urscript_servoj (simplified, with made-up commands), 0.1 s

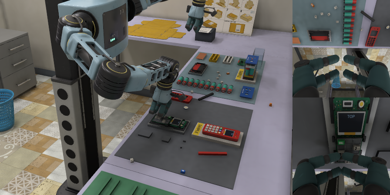R joints 72 36 -97 115 77 -82 170, 343 -82 824, -12 0 -99, 0 -100 0, 3, tips 19 -9 109, 19 10 109, -19 7 108, -19 -7 108. L joints 112 83 -95 122 -74 108 -49, 350 338 1050, -12 0 -99, 0 -100 0, 7, tips 19 12 109, 19 -12 109, -19 -12 109, -19 12 109. Torso joints 689. Base. Camera 713 -1099 1492, -34 81 -48, 92 39 0
right: servoj([1.2624, 0.6265, -1.6868, 2.0002, 1.3367, -1.4315, 2.9734])
right: rq_move(249)
right: set_thumb([0.019, -0.009, 0.109])
right: set_index([0.019, 0.010, 0.109])
right: set_middle([-0.019, 0.007, 0.108])
right: set_ring([-0.019, -0.007, 0.108])
left: servoj([1.9496, 1.4497, -1.6580, 2.1228, -1.2994, 1.8801, -0.8581])
left: rq_move(238)
left: set_thumb([0.019, 0.012, 0.109])
left: set_index([0.019, -0.012, 0.109])
left: set_middle([-0.019, -0.012, 0.109])
left: set_ring([-0.019, 0.012, 0.109])
set_torso([0.689])
set_base([0.000, 0.000, 0.0000])

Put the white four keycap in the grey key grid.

right: servoj([1.2560, 0.6242, -1.6906, 1.9948, 1.3283, -1.4259, 2.9724])
right: rq_move(255)
right: set_thumb([0.019, -0.008, 0.108])
right: set_index([0.019, 0.007, 0.108])
right: set_middle([-0.019, 0.007, 0.107])
right: set_ring([-0.019, -0.007, 0.107])
